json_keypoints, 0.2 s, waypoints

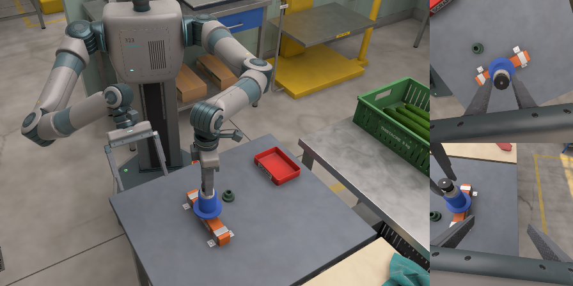R 714 -36 182, 56 18 -81, 30 -95 0, 128. L 757 153 172, -1 0 -100, 100 3 -1, 47. Base. Camera 1549 45 1049, -74 12 -66, 16 99 1
{"right": {"points": [645.9, -57.5, 278.5, 691.3, 34.7, 181.9, 735.9, -106.4, 181.6]}, "left": {"points": [757.6, 153.0, 292.3, 790.3, 154.1, 172.1, 723.4, 152.4, 172.5]}, "base": [0.0, 0.0, 0.000]}

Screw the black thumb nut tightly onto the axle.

{"right": {"points": [645.4, -58.3, 278.5, 690.7, 33.9, 182.0, 735.3, -107.2, 181.5]}, "left": {"points": [757.9, 152.8, 292.6, 785.9, 169.3, 172.3, 727.6, 136.6, 172.8]}, "base": [-0.8, -0.1, 0.000]}
